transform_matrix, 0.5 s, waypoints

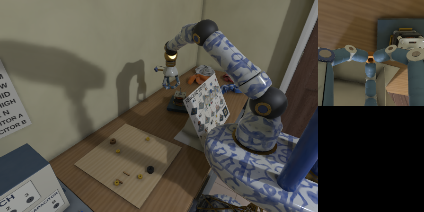R 588 -217 190, 0 0 -100, -19 -98 0, 11, tips 0 -14 132, 12 7 132, -11 6 132. Base. Camera 65 635 681, 49 -69 -53, -82 -58 0
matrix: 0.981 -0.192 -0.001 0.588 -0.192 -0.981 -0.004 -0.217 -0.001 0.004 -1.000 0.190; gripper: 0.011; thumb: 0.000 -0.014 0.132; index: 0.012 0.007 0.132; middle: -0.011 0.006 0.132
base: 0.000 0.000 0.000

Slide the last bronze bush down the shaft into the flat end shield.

matrix: 0.981 -0.192 0.002 0.580 -0.192 -0.981 -0.008 -0.339 0.004 0.007 -1.000 0.179; gripper: 0.000; thumb: 0.000 -0.010 0.130; index: 0.006 0.003 0.128; middle: -0.005 0.002 0.128
